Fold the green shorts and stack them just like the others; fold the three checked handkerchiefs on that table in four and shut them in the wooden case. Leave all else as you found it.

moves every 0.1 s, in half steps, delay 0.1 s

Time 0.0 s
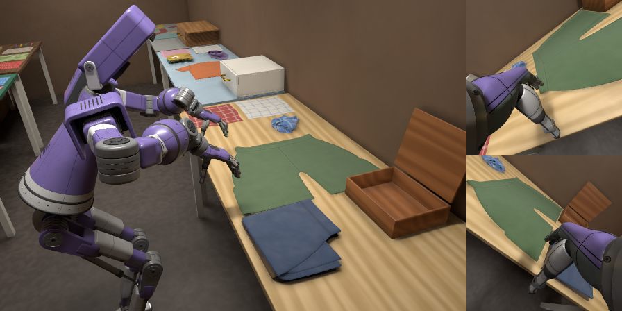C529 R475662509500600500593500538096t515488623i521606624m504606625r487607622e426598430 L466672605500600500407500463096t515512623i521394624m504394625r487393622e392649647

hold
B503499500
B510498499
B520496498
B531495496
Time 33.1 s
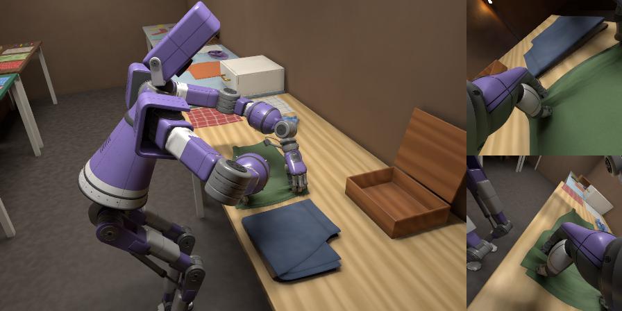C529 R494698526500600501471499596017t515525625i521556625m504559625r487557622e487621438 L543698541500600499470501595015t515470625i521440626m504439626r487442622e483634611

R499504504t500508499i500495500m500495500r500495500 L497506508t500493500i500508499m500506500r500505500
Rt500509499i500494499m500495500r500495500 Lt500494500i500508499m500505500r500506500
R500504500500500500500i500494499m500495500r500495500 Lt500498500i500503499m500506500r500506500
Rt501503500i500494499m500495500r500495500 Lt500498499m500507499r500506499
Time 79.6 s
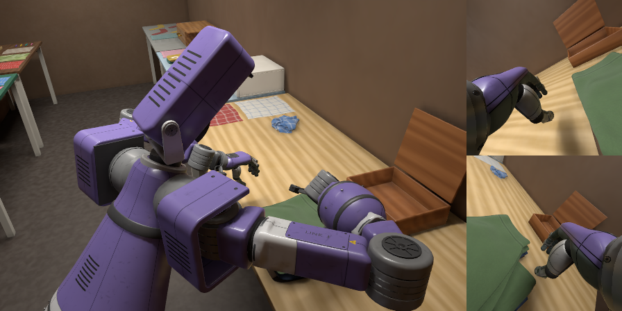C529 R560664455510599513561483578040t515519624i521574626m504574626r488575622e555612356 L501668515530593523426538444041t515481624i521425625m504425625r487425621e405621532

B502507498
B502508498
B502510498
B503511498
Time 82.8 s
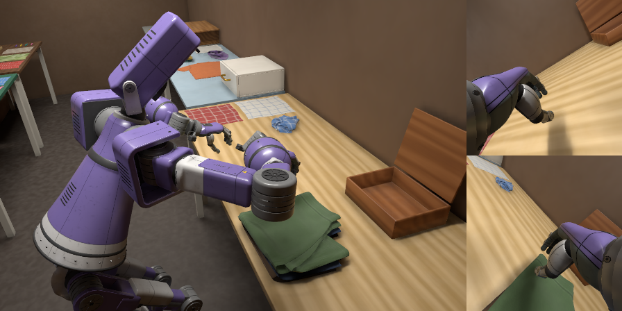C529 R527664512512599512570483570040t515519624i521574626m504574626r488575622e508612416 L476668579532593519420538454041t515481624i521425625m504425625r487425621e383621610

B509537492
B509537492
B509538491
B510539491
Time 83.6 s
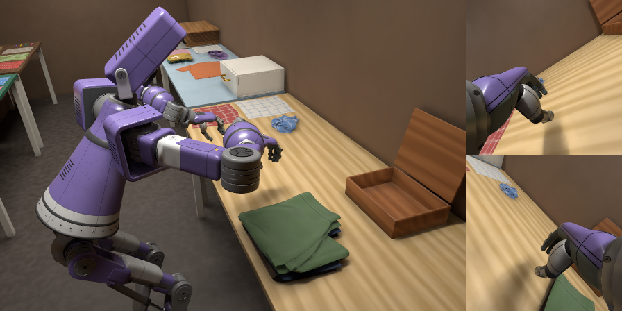C529 R515664538513599511573483566040t515519624i521574626m504574626r488575622e492612442 L468668607533593517417538458041t515481624i521425625m504425625r487425621e376621643

B510540491
B510541491
B510541491
B510541491
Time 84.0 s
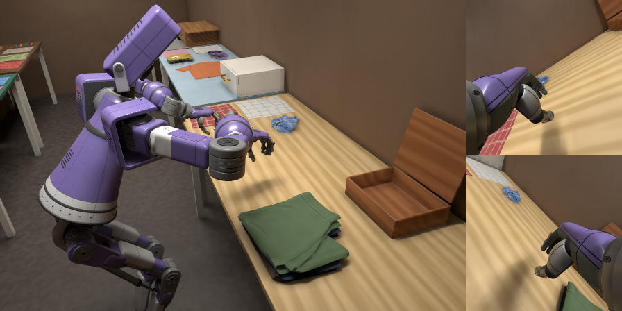C529 R510664551513599511575483564040t515519624i521574626m504574626r488575622e483612457 L464668622534593516416538460041t515481624i521425625m504425625r487425621e374621660

B510541491
B510540491
B510540490
B510541490
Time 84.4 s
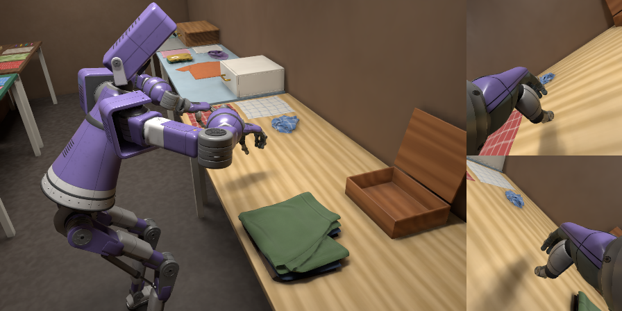C529 R504664565513599510577483562040t515519624i521574626m504574626r488575622e475612471 L461668637534593515415538463041t515481624i521425625m504425625r487425621e372621678

B510542491
B510541491
B510540491
B510540491
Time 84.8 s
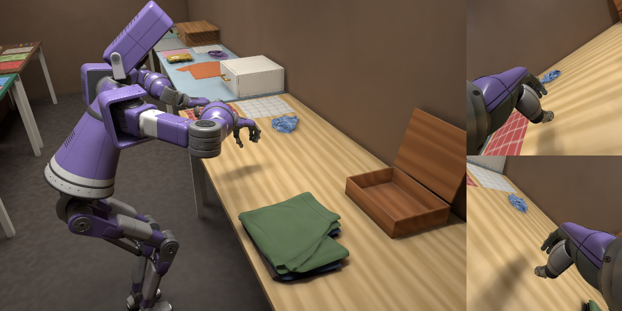C529 R499664580514599510579483559040t515519624i521574626m504574626r488575622e468612486 L458668653535593514414538465041t515481624i521425625m504425625r487425621e370621696

B510541491
B510540491
B510540491
B510540491
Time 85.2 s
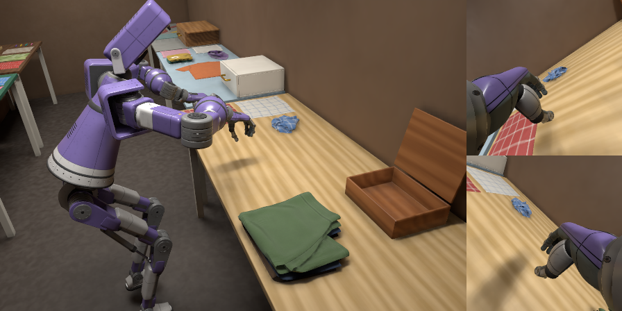C529 R495664594514599510580483557040t515519624i521574626m504574626r488575622e461612501 L455668668535593513413538468041t515481624i521425625m504425625r487425621e369621713

B510539491
B509538492
B509539492
B509537492
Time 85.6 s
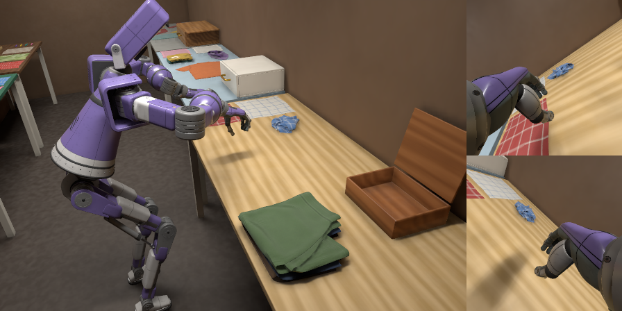C529 R491664607514599509582483555040t515519624i521574626m504574626r488575622e454612516 L453668682536593512412538470041t515481624i521425625m504425625r487425621e368621730

B510537491
B509537491
B509536492
B509535492
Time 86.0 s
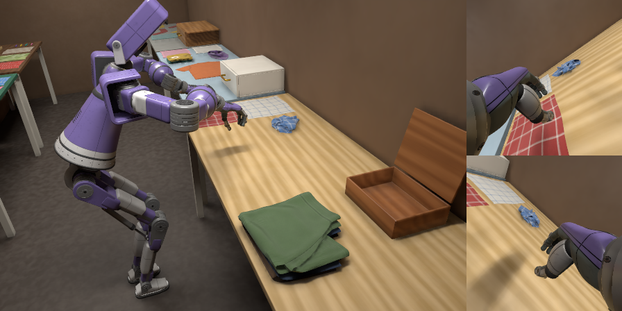C529 R488664620514599509583483553040t515519624i521574626m504574626r488575622e449612530 L452668697536593511412538472041t515481624i521425625m504425625r487425621e368621746

B509535492
B508535492
B508534493
B508533493
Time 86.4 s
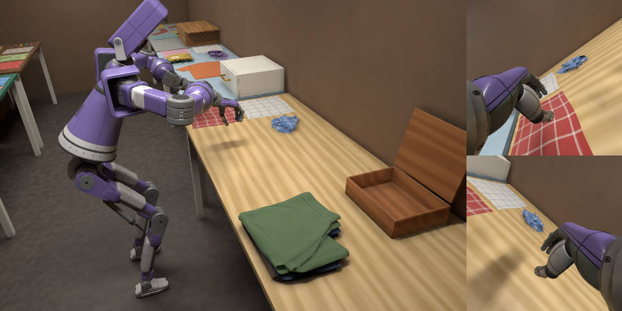C529 R485664633514599509584483551040t515519624i521574626m504574626r488575622e444612543 L451668710536593511411538475041t515481624i521425625m504425625r487425621e368621762

B508532493
B508532493
B507531493
B507530493
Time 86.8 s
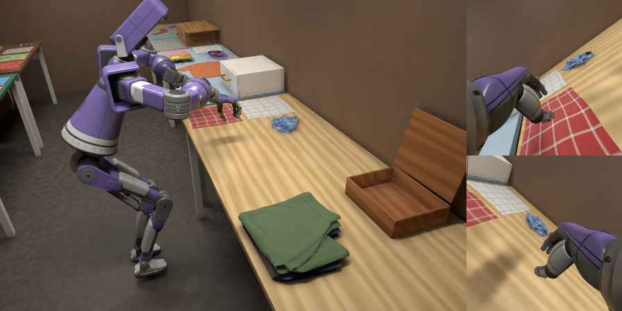C529 R483664644515599508586483549040t515519624i521574626m504574626r488575622e439612555 L450668722536593510410538476041t515481624i521425625m504425625r487425621e369621776

B507529493
B507529493
B507527494
B507526495
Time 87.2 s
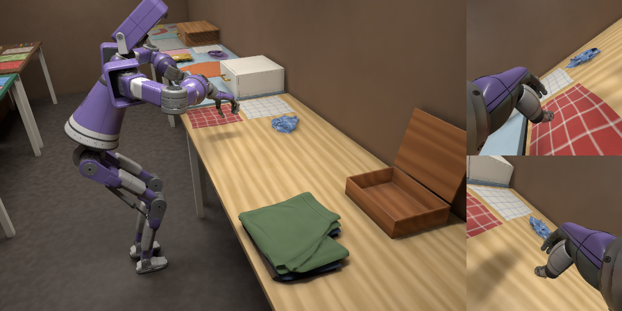C529 R480664655515599508587483547040t515519624i521574626m504574626r488575622e436612566 L450668733537593509410538478041t515481624i521425625m504425625r487425621e369621788

B506526494
B506525494
B506523495
B505522495
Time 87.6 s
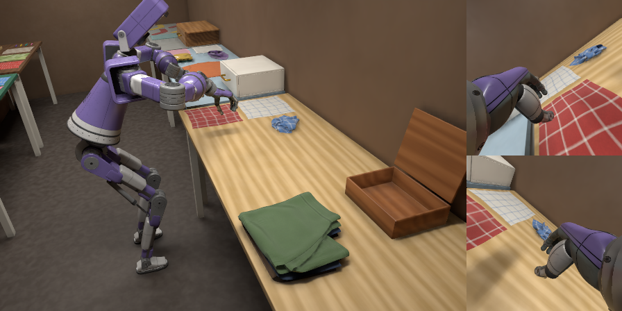C529 R479664664515599508587483546040t515519624i521574626m504574626r488575622e433612576 L450668743537593508410538480041t515481624i521425625m504425625r487425621e370621799

B505521495
B505521495
B505519496
B504518496
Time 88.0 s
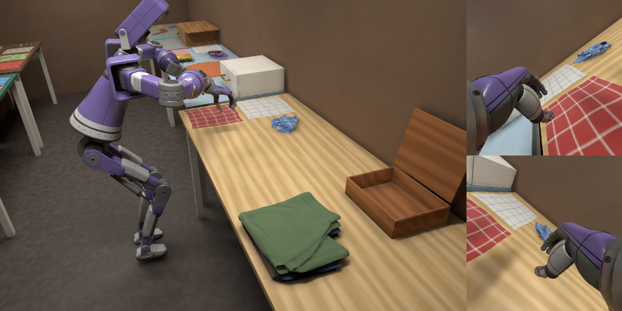C529 R478664671515599507588483544040t515519624i521574626m504574626r488575622e430612584 L450668751537593508409538481041t515481624i521425625m504425625r487425621e371621808

B504517496
B504516497
B504515497
B503513497
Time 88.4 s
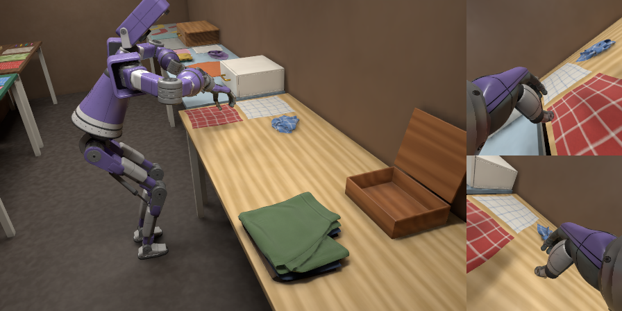C529 R477664677515599507588483543040t515519624i521574626m504574626r488575622e429612591 L450668757537593507409538482041t515481624i521425625m504425625r487425621e372621815

B503512497
B503511498
B502510498
B502509498
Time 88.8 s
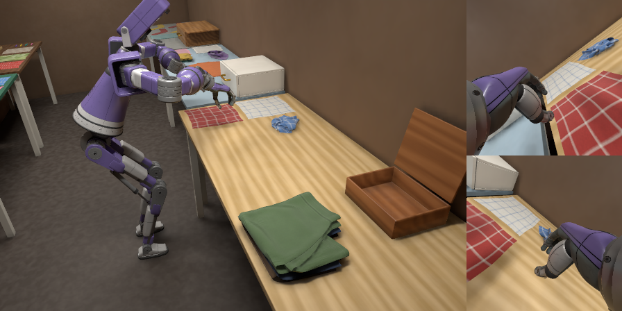C529 R477664682515599507589483543040t515519624i521574626m504574626r488575622e428612595 L450668761537593507409538483041t515481624i521425625m504425625r487425621e372621819

B502508498
B502507498
R500500500 B501505499
B501504499
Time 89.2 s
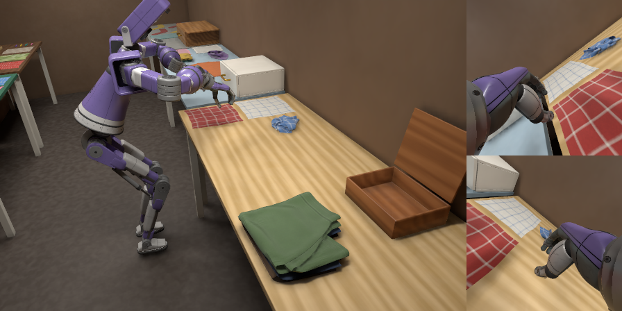C529 R476664684515599507589483542040t515519624i521574626m504574626r488575622e427612598 L450668764537593507409538484041t515481624i521425625m504425625r487425621e373621822

hold
B500501500
hold
hold
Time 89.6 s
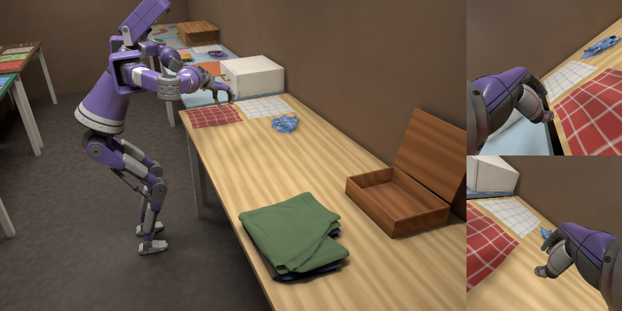C529 R476664685515599507589483542040t515519624i521574626m504574626r488575622e427612598 L450668765537593507409538484041t515481624i521425625m504425625r487425621e373621823

hold
R494508513500502502500t500502500i500499500m500499500r500498500 L500506498499500504500t500498500i500502500m500502500r500502500
R486516530498502502500i500498500m500498500 L500514498499498506500t500496500m500501500
R478524547497504504500 L499522496497496510500t501487498i500507499m500503499r500502500
R471532560497506506500 L498530496496496515500t500497500i500502500m500501500
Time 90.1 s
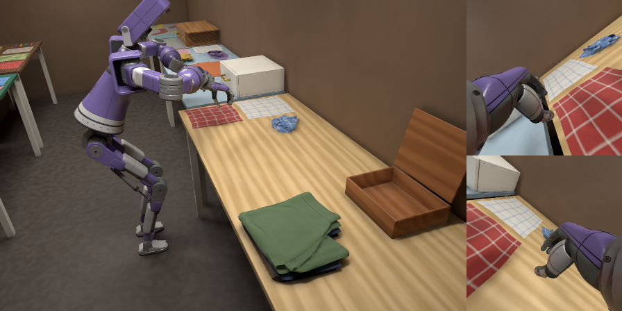C529 R474667689514599506590485541037t515521624i521573626m504573626r488573622e432613604 L450670764534594506408534482036t515478624i521427625m504427625r487426621e374621822

R470538562497506508500 L498534496496494517500t499503500i500499500
R469542560497506508500e549518570 L497536494496494519500t499506501i500497501
R475548554497508508500e543518569 L499542494495494523500
R477556543495508511500 L499548496493494523500
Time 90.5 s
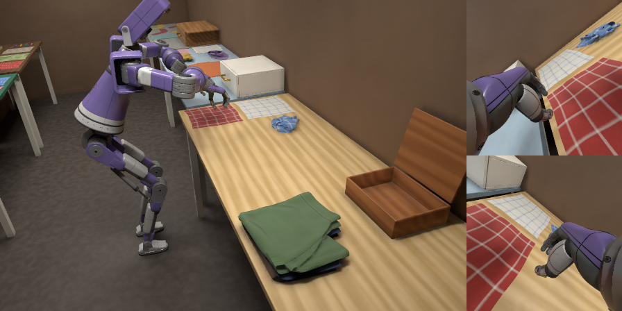C529 R467675703508600503593491537036t515521624i521572626m504572626r488573622e443617618 L449678763520598505405521478035t515478624i521427625m504428625r487427621e379623820

R482564533497508510500 L499556496495492521500
R485568522497508508500 L499556496495492521500e525514487
R491560511499506504500 L499546496496494517500e519510490
R495544505498504502500 L500534498497496510500e511508493
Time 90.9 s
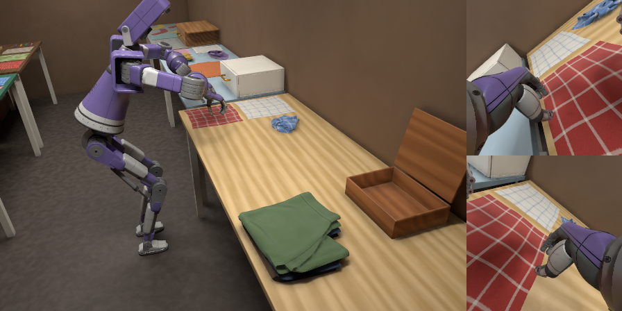C529 R463690709501600500595499531036t515521624i521572626m504572626r488573622e447626627 L448690762504600501404504472036t515478624i521427626m504428625r487427621e383626817

R498522502500502502500 L500518500499498506500
R500506500
L500500500
hold
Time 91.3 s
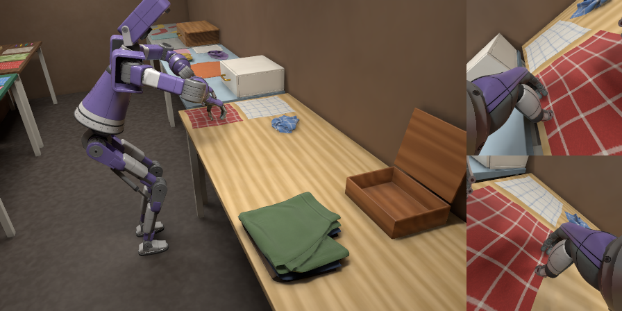C529 R463694709500600500595500530036t515521624i521572626m504572626r488573622e446627628 L448694762500600500405500470036t515478624i521427626m504428625r487427621e384627817

hold
R500504500 L500504500
R500508500 L500508500500500498500
R500512502500500498500 L500512500
R502516502 L500516500500500498500
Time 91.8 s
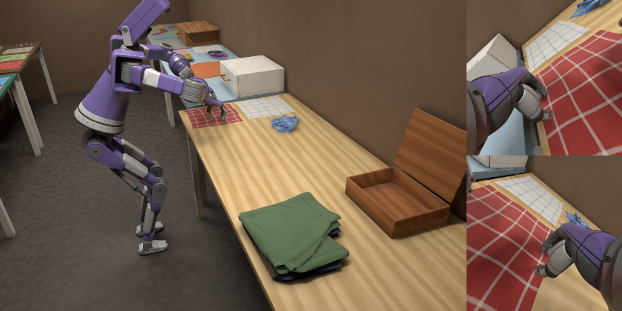C529 R463695709500600500595500530036t515521624i521572626m504572626r488573622e446628628 L448695762501600500405501470036t515478624i521427626m504428625r487427621e384628817

R502516500500500498500 L500518500
R500516500502500498500 L500516500502500498500
R500514500 L500512500
R502510500 L500510500
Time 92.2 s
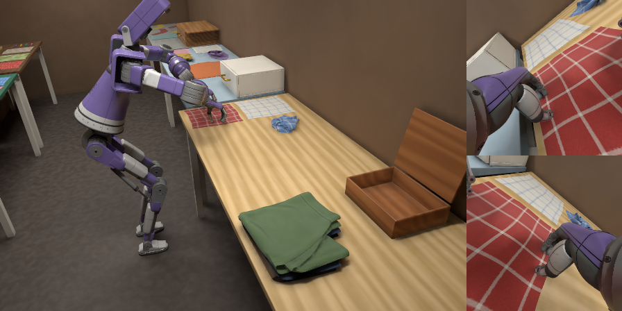C529 R463699709502600501595498530036t515521624i521572626m504572626r488573622e446630629 L448699762502600501405502470036t515478624i521427626m504428625r487427621e384630816

hold
hold
hold
R502506500500500498500t500505500i500494500m500494500r500494500 Lt500496500i500506499m500504500r500505500
hold
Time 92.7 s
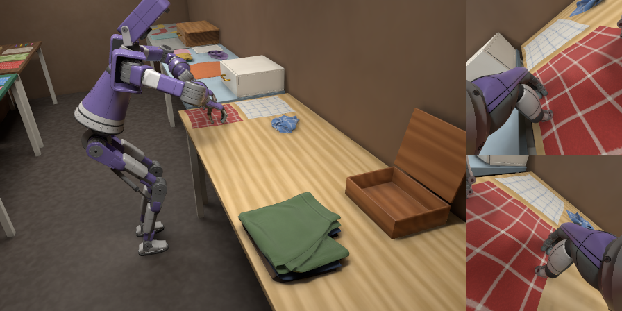C529 R463699710502600501595498530037t515520624i521572626m504572626r488573622e446630629 L448699762502600501405502470036t515478624i521428626m504428625r487427621e384630816

Ri500494500m500494500r500494500 Li500506500m500504500
Rt500505500i500494500m500494500r500494500 Lt501496500i500504500m500504500r500504500
Rt501505500i500494500m500494500r500494500 Li500504500m500504500r500504500
Rt501506500i500494500m500494500r500494500 Lt501496500i500505500m500504500r500504500
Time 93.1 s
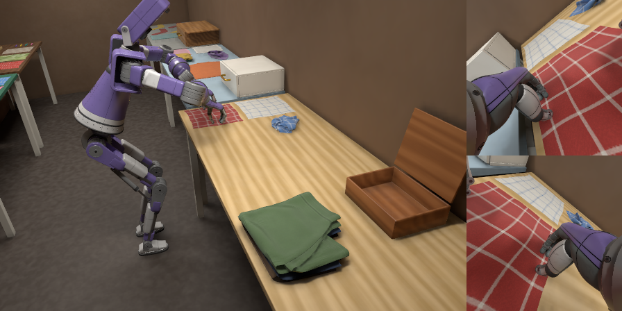C529 R463699710502600501595498530025t514524625i521564626m504564626r488564622e446630629 L448699762502600500405502470027t515476624i521435625m504433625r487433621e384630816

Rt501506500i500494500m500494500r500494500 Lt500495500i500504500m500504500r500504500
Rt500507500i500494500m500494500r500494500 Li500504500m500504500r500504500
Rt500507500i500493500m500494500r500494500 Lt500495500i500505500m500505500r500504500
Rt500507499i500493499m500494499r500494500 Lt500495500m500505500r500505500
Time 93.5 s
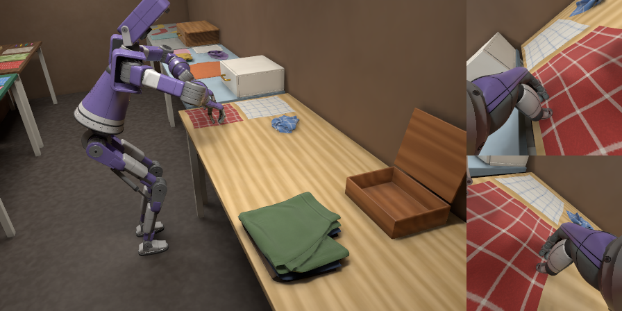C529 R463699710502600501595498530013t515529625i521556626m504556626r488557622e446630629 L448699762502600500404502470020t514474624i521440625m504438625r487438621e384630816

Rt500507499i500493499m500494499r500494500 Lt501494500i500505500m500505500r500505500
Rt500507500i500494499m500494500r500494499 Lt501494500i500505500m500505500r500505500
Rm500495500r500495499 Lt501494500i500505500m500505500r500505500
Rt500505500 Lt500494500i500505500m500505500r500505500
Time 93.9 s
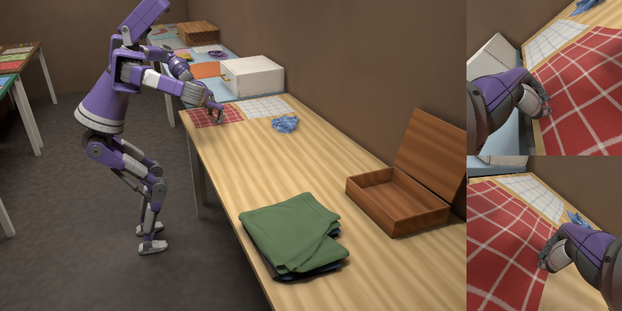C529 R463699710502600501595497530000t514535625i521548625m504549626r487550622e446630629 L448699762502600501404502470009t515469625i521446626m504444625r487444621e384630816

Rt501507500r500498500 Lt500494500i500505499m500505500r500505500
Rt501508500 Lt500493500i500506499m500505500r500505500
Rt501508499 Lt500493500m500505500r500505500
Rt501508499i500499500 Lt500493500m500504500
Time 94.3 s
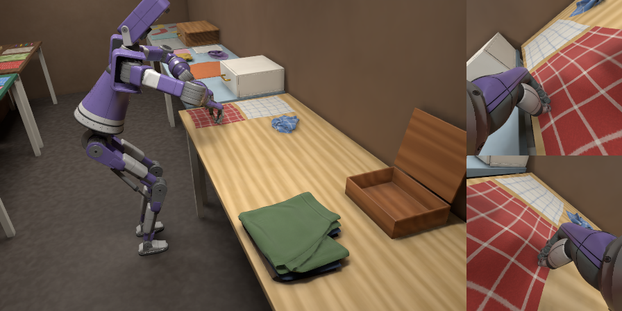C529 R463698710502600501595497530000t514539626i521549625m504547625r487547621e446630629 L448698762502600501404502470000t515464625i521452625m504451625r487450622e384630816

Rt502517494i499492497m501496498 Lt500491499
Rt503528487i498485493m501492495 Lt501490499
Rt505538482i497479490m501489494 Lt501489497i500503499m500502499
Rm501490494 Lt503477491i499510496m501506497
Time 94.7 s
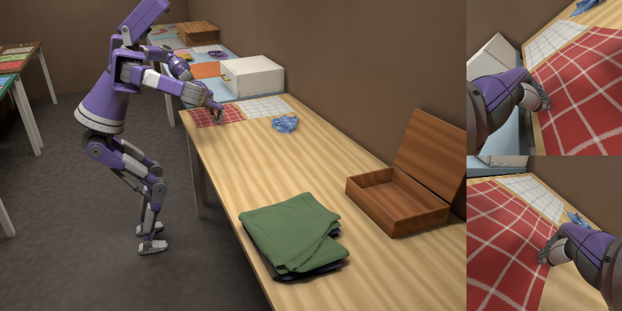C529 R463699710502600501595497530000t514543625i521550625m504547625r487547621e446630629 L448698762502600500404502470000t514461626i521451625m504453626r487453622e384630816

Lt504465484i498519491m501509494
Lt505463482i497521490m501510494
hold
Lt505467483
